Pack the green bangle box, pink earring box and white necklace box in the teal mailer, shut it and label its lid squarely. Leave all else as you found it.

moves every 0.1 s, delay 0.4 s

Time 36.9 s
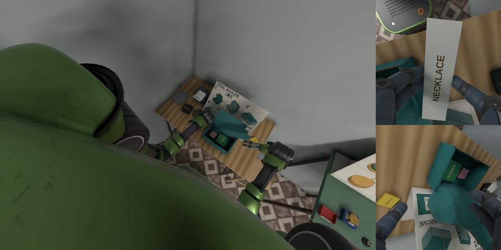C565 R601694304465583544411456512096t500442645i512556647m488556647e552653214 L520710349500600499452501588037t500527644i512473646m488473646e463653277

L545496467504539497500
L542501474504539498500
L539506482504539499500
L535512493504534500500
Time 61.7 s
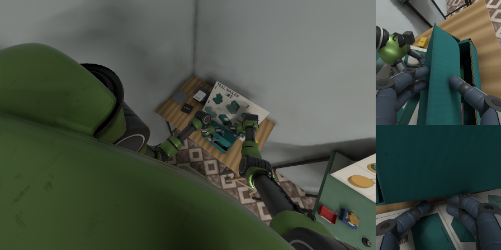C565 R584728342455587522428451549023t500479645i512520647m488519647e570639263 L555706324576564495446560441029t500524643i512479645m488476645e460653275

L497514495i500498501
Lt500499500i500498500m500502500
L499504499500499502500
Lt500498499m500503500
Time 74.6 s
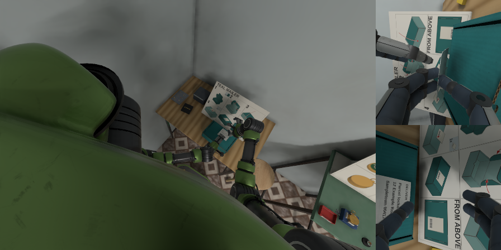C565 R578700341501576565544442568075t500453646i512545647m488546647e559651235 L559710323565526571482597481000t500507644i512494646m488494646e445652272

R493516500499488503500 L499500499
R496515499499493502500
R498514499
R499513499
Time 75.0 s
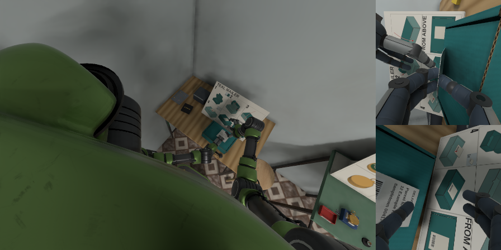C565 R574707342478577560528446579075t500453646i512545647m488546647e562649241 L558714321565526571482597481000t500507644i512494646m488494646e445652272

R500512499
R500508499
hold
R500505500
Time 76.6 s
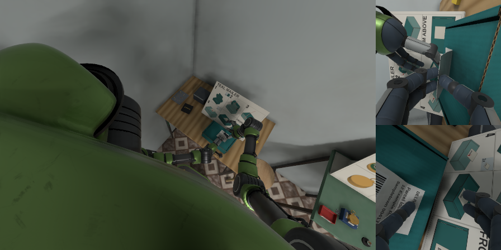C565 R573714343472577557525448582073t500455645i512545647m488546647e564648245 L558713322565526571482597481000t500509644i512492646m488492646e445652272

Rt500490500 L500501501491499506500
L501502502486500510500
L502502502482500512500
Rt500490500 L502503503480501513500
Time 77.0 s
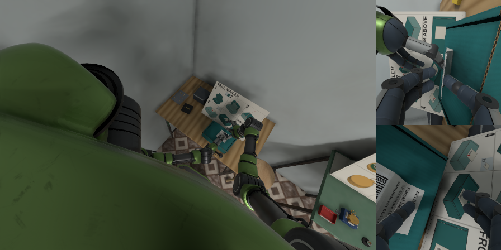C565 R573714343472577557525448582074t500455646i512545647m488546647e564648245 L558713322565526571482597481012t500516645i512487646m488487646e445652272

Rt500489500 L502502503479501513500t500499500
L502503503479501513500
L502503503479502512500t500498500
Rt500489499 L502504503479502512500
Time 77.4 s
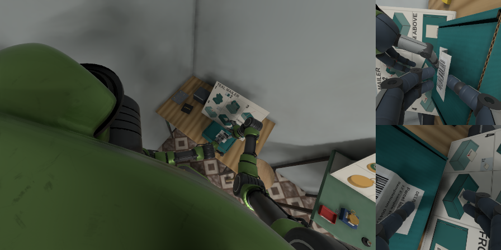C565 R573713343472577557525448582074t500454646i512545647m488546647e564648245 L559714322561544566473590466015t500519646i512486646m488486646e448652272

L502504504479502512500
Rt500489499 L502504504480502511500t500499500
L502504504484502510500t500496499i500502500m500502500
L503505504488502508500t500492497i500504499m500504500
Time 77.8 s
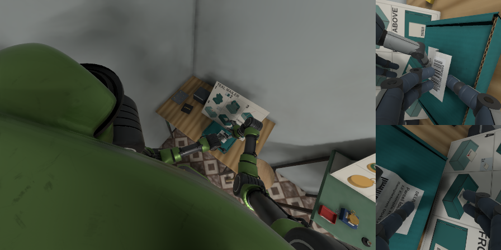C565 R573713343472577557525448582075t500454646i512545647m488546647e564648245 L559716323554566552460575447014t500517645i512486646m488486646e455653273

Rt500488499
L503504503497500502500
L500503500
Rt500487500 L498501497501499499500
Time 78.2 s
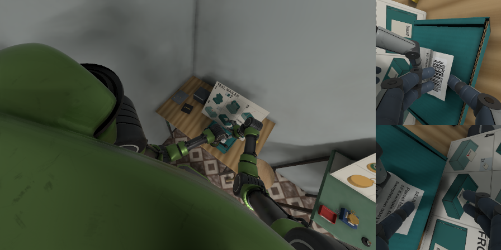C565 R574713343473577558525447581074t500454645i512545647m488546647e564648246 L559717323547581535451557434016t500520646i512487646m488487645e464653277

L497501496t500493498i500501499m500503499
L495500494i500502499m500505498
Rt500487499 L494500494501500499500t500495499i500503499
Rt500487499 L494500493t500500501i500500501m500501500
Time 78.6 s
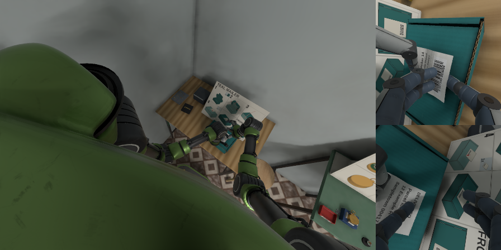C565 R573713343473577558524447581074t500454645i512545647m488546647e564648245 L559718323544584531449552432010t500516645i512490646m488488646e467653278

hold
Lm500502500
hold
hold
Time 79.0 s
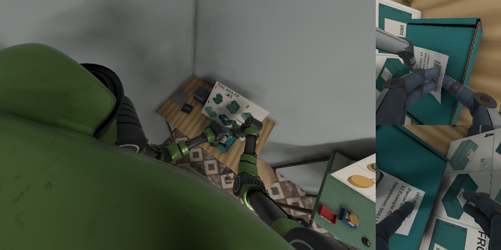C565 R573713343472577557525448582076t500453646i512545647m488546647e564648245 L557718321545583532450554432002t500510643i512492645m488489645e465653277

Lt500501500m500502500
Rt500490500 Lt500502501
L500500501500500501500i500499501m500501500
L502500503
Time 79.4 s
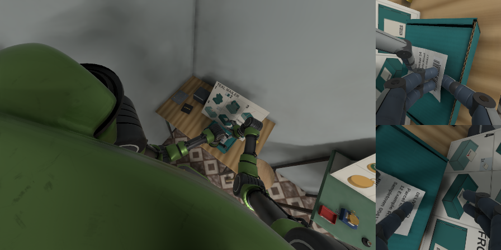C565 R573713343472577557525448582077t500452645i512545647m488546647e564648245 L557718321546583532450554432004t500510644i512490646m488489646e464653276

Rt500490499 L504500506499501502500
Rt500490499 L505500507t500503500i500496500m500497500
L507500508498501502500t500503500
L507501509t500503500i500497500
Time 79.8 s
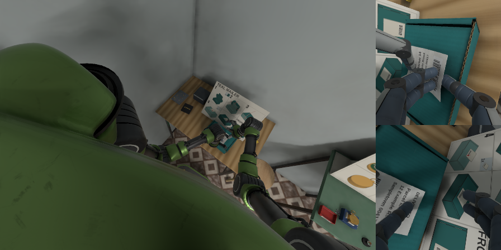C565 R573713343472577557525448582077t500452646i512545647m488546647e564648245 L557718321545583532449553432005t500512645i512490646m488489646e464653276

L507502509498500501500t500502501
L507502509499500501500
hold
Lt500504502
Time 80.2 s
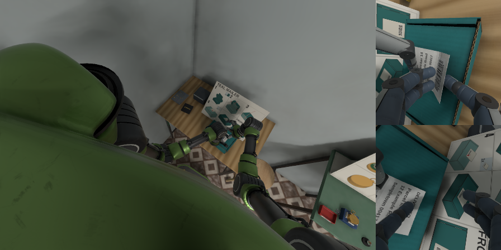C565 R573713343473577558525448582076t500453645i512545647m488546647e564648246 L559717323544585530447551432011t500515645i512486647m488487646e468653279

Rt500490500 L499504500t500506503
L496503497501500499500
L493503494502500498500t500508504
L493502493503500498500
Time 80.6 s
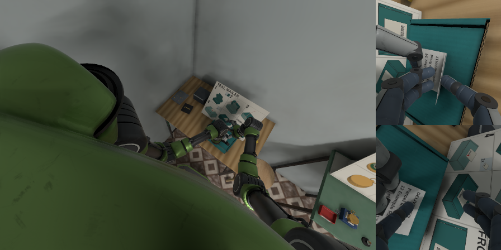C565 R573713343473577558525448582076t500453645i512545647m488546647e564648246 L560717325543586529447550432008t500511644i512486647m488486646e470652281

L493501492503499498500t500505502
L493500492502499498500
hold
Rt500491499 Lt500503500
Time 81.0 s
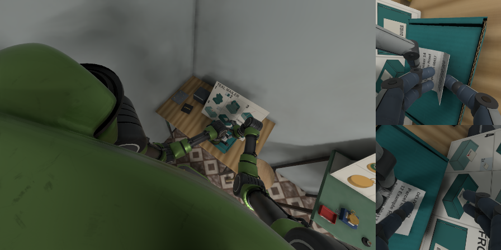C565 R573713343472577557525448582076t500453646i512545647m488546647e564648245 L559718323544584530448552432014t500517647i512486647m488486646e468653279

L496499495t500503500
hold
Rt500492500 Lt500502499
Rt500493500
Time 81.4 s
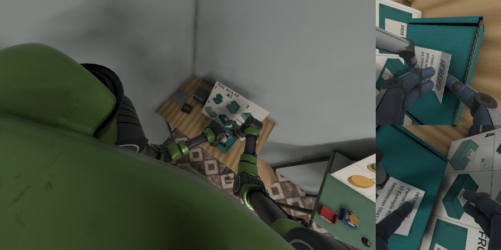C565 R573713342472577557525449582077t500452646i512545647m488546647e564648245 L558718322546583532449554433013t500516647i512486647m488486646e464653277

L499499499
L502499502499501501500t500501499
L505499505498501502500t500500499
Rt500494501 L507500507
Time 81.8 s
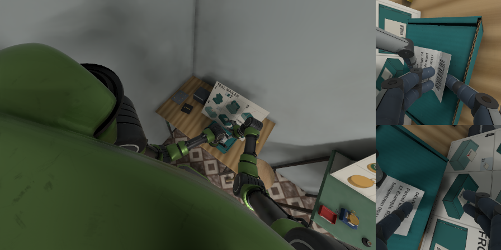C565 R573713343472577557525448582077t500451645i512545647m488546647e564648245 L557718321546583532449554433013t500517646i512486647m488486646e464653277

L509501509498500502500t500499500
L510502509498500502500t500499501
L509502508t500499501
Rt500492500
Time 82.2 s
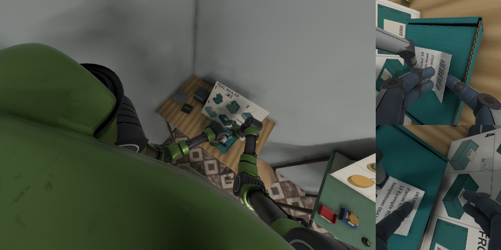C565 R573713343473577557525448582076t500453645i512545647m488546647e564648245 L559718323545584530448552432014t500517645i512486647m488486646e467653278

L500499500t500499500
L497499497
L495499494501500499500
L494500493502500499500
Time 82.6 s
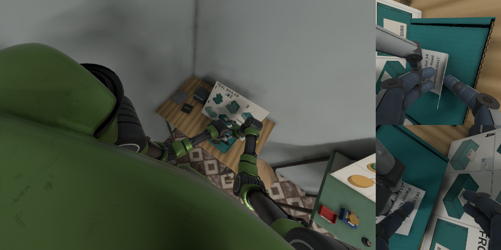C565 R573713343472577557525448582075t500453646i512545647m488546647e564648245 L561718325543585529447550432013t500516645i512486647m488486646e470652280

L493500493502500498500
L493500493
L493499493502500498500
L494499493
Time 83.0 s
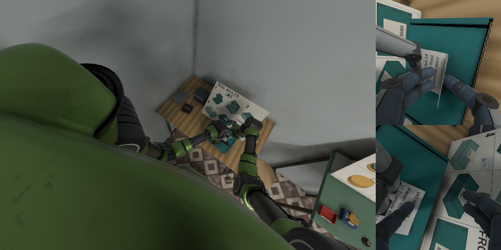C565 R573713343472577557525448582076t500453646i512545647m488546647e564648245 L560718324544585530447551432012t500516645i512486647m488486646e469653280

L494500494
L496500497501499499500
hold
hold
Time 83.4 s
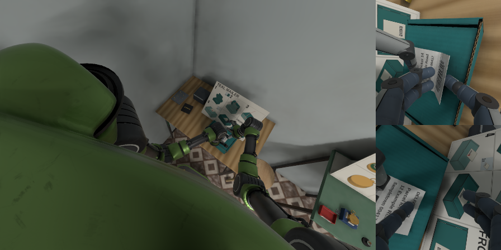C565 R573713343472577557525448582076t500453646i512545647m488546647e564648245 L558718322545584531448553433012t500515645i512486647m488486646e466653278

Rt500492500 L500500500500500500500
Rt500492499
L499500499
L495499495502500498500
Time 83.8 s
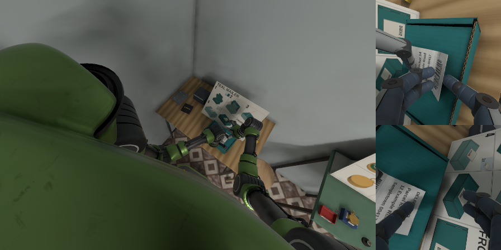C565 R573713343472577557525448582076t500453646i512545647m488546647e564648245 L557718321546583532449554433012t500515645i512486647m488486646e464653277

L490498493503500496500
Rt500493500 L483495499502499492500
L478493509499499489500
L475495519497498484500
L474498525495497482500
L474501527494497480500
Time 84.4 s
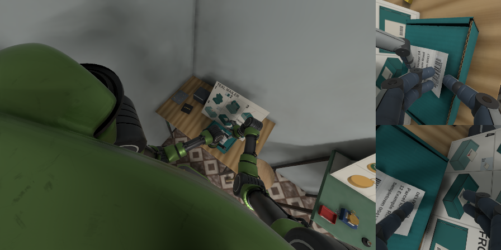C565 R573713343472577557525448582076t500452645i512545647m488546647e564648245 L555717320548581534450557434012t500515645i512486647m488486646e461653275

Rt500493501 L475502527493496480500
L479503523494497482500
L483505518496497486500
L490508512497498491500
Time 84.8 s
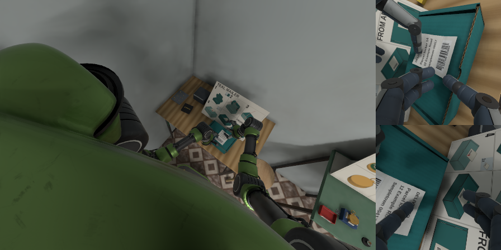C565 R573713343472577557525448582076t500453645i512545647m488546647e564648245 L548716326560573532462561431012t500515645i512486647m488486646e453653270

L496511507498499495500
hold
L500505501
hold
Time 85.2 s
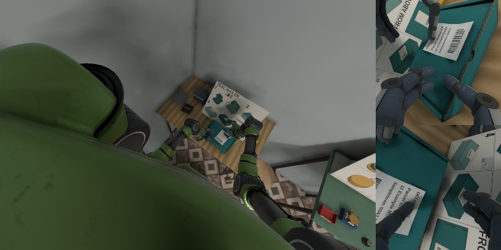C565 R573713343472577557525448582075t500453646i512545647m488546647e564648245 L541717333573562529477563426012t500515645i512486647m488486646e452652265

L500502500
Lt500502501
Lt500503501
R498505498502501499500t500492500
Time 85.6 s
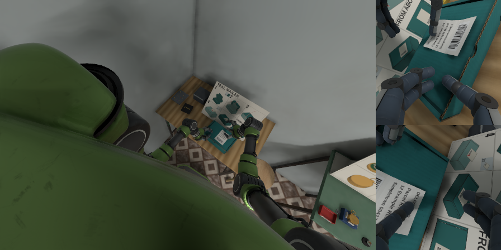C565 R573713343472577557525448582075t500453646i512545647m488546647e564648246 L541719334575560529479562425010t500513645i512486647m488486646e453652265

R496505495502502499500
R493505492 Lt500504502
R490505488501502500500
R487505486 Lt500505502
R486505485t500490499
R486505485t500489499
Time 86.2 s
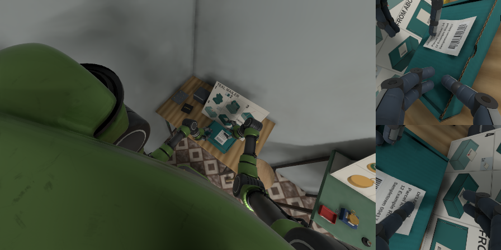C565 R573713342474577558525447581074t500454646i512545647m488546647e564648244 L541719334574560529479562424010t500513645i512486647m488486646e453652265

R486505485 Lt500505502
R486505485t500488499 Lt500506502
R486505485t500488499
R486505485t500488499
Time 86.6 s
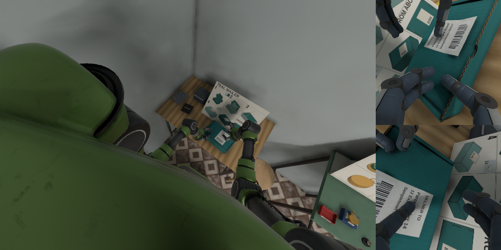C565 R570714339474577559526447581073t500455646i512545647m488546647e562650240 L541719334575560529479562424010t500514645i512486647m488486646e453652265

R487505485t500487499 Lt500506502
R487505486
R488504486t500487499 Lt500507502
R493501494t500487499
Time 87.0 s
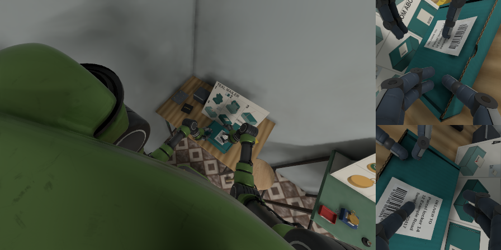C565 R565714334474577559526447581074t500455645i512545647m488546647e559651234 L541719334575560529479562425010t500514645i512486647m488486646e453652265

R501495505t500487499
R511492523 Lt500507502
R520492540
R524496548t500498500
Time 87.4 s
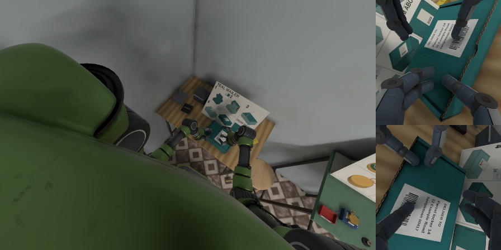C565 R562714331474577559526447581075t500454645i512545647m488546647e558652230 L541719334575560529479562425011t500514645i512486647m488486646e453652265

R522499544t500508501 Lt500507502
R516504530t500510501
R509507516t500509501
R503508505 Lt500508502
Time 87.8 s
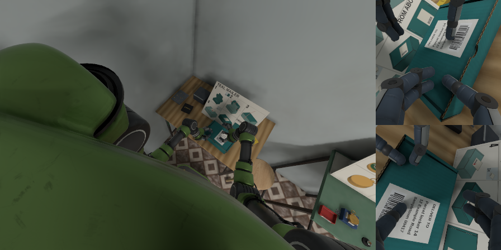C565 R566712339474577559526447581087t500442644i512545647m488546647e560651236 L541719334575560529479562425011t500514645i512486647m488486646e453652265

R498506499t500503500
R495506495
R492505493
R490504491
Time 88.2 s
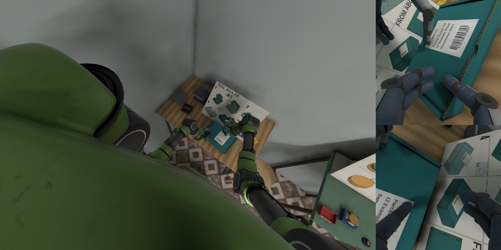C565 R571713348474577558526447581077t500452645i512545647m488546647e564647248 L540719334575560529479562425011t500515645i512486647m488486646e452652264

R488503488t500495501
R488503487t500493501
R487503486t500492501
R488503486t500490501
